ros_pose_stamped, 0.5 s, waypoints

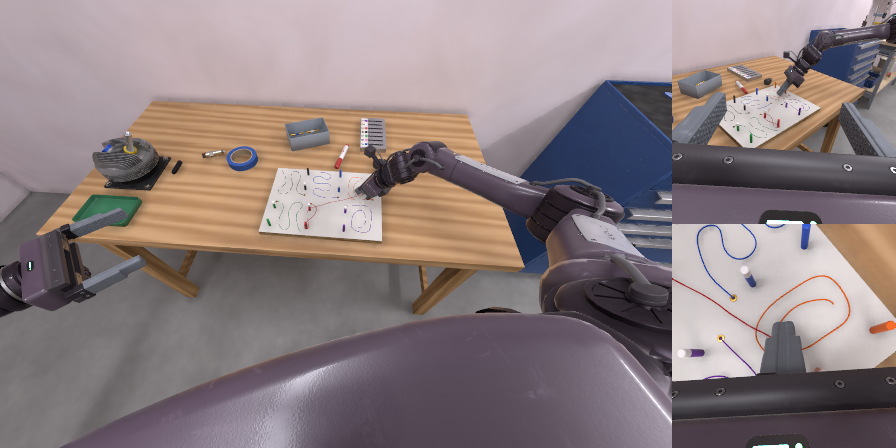R 624 -251 40, 47 34 -81, 59 -81 0, 0. L 422 259 305, 37 -93 -7, -93 -37 1, 110. Camera 122 -20 660, 53 -16 -83, -29 -96 0
right_pose: {position: {x: 0.6240, y: -0.2510, z: 0.0395}, orientation: {x: -0.905, y: -0.295, z: -0.292, w: 0.096}}
right_gripper: {position: 0.0000}
left_pose: {position: {x: 0.4219, y: 0.2593, z: 0.3046}, orientation: {x: 0.607, y: -0.408, z: 0.564, w: 0.383}}
left_gripper: {position: 0.1100}

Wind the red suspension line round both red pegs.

right_pose: {position: {x: 0.6242, y: -0.2509, z: 0.0395}, orientation: {x: -0.905, y: -0.295, z: -0.292, w: 0.096}}
right_gripper: {position: 0.0160}
left_pose: {position: {x: 0.4218, y: 0.2591, z: 0.3047}, orientation: {x: 0.607, y: -0.408, z: 0.564, w: 0.383}}
